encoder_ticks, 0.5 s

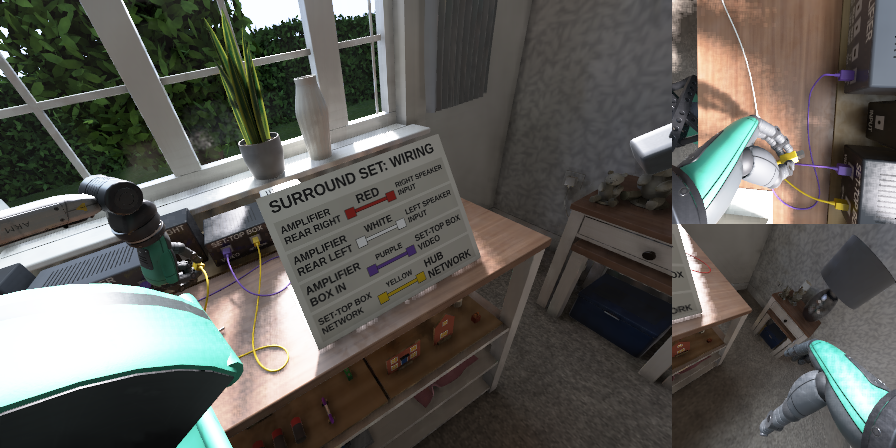R joints 71 17 -42 111 29 -114 51, 535 -40 198, 0 1 -100, 100 0 0, 96, tips 15 -12 123, 21 106 124, 4 106 125, -13 107 122, -28 104 102. L joints 84 145 -80 123 -84 72 1, 206 614 131, 63 32 -70, 69 17 70, 9, tips 15 -36 123, 23 -60 125, 7 -61 125, -10 -43 56, -22 -42 51. Torso joints 164. Base. Head 46 25. Camera 167 66 464, 52 65 -55, 70 -70 -16
2858,2239,1567,3316,2376,756,2626,96,15,-12,123,21,106,124,4,106,125,-13,107,122,-28,104,102,3007,3695,1133,3453,1088,2871,2054,9,15,-36,123,23,-60,125,7,-61,125,-10,-43,56,-22,-42,51,164,0,0,2048,2571,2329

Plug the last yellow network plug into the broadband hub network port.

2857,2240,1566,3315,2376,757,2625,96,15,-12,123,21,106,124,4,106,125,-13,107,122,-28,104,102,3098,3600,1048,3454,1040,2662,2052,0,17,-50,118,22,-52,122,6,-54,122,-10,-43,55,-21,-41,52,164,0,0,2048,2571,2330
